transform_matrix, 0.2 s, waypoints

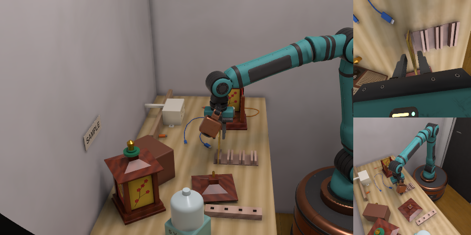R 714 85 914, 0 0 -100, -97 26 0, 27. Camera 984 1448 1723, -7 -88 -46, -99 10 -5
matrix: -0.257 -0.966 -0.005 0.714 -0.966 0.257 -0.003 0.085 0.004 0.004 -1.000 0.914; gripper: 0.027

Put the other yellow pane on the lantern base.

matrix: -0.257 -0.966 -0.004 0.714 -0.966 0.257 -0.002 0.084 0.003 0.003 -1.000 0.913
